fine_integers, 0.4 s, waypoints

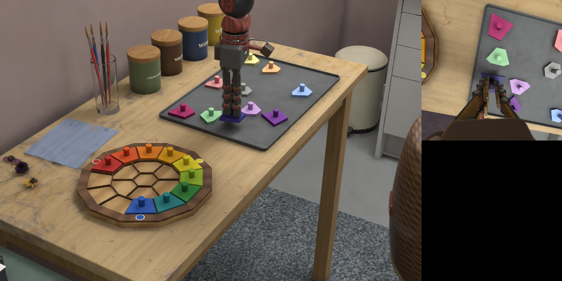R 595 -197 913, 1 0 -100, -8 -100 0, 12. Base. Camera 339 1233 1721, 18 -83 -53, -98 -21 0
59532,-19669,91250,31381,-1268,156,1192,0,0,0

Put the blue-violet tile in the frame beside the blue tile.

62031,-13966,95547,31327,2339,175,0,0,-3,-1
